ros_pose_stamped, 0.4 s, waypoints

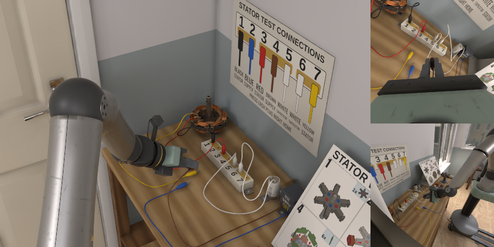R 459 -468 923, 1 -80 -60, -77 -38 51, 10. Camera -467 28 1859, 71 -37 -60, -47 -88 -2
pose: {position: {x: 0.4593, y: -0.4681, z: 0.9228}, orientation: {x: 0.809, y: -0.381, z: 0.194, w: 0.404}}
gripper: {position: 0.0103}

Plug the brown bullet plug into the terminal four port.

pose: {position: {x: 0.4695, y: -0.5112, z: 0.9384}, orientation: {x: 0.898, y: -0.110, z: 0.011, w: 0.426}}
gripper: {position: 0.0003}
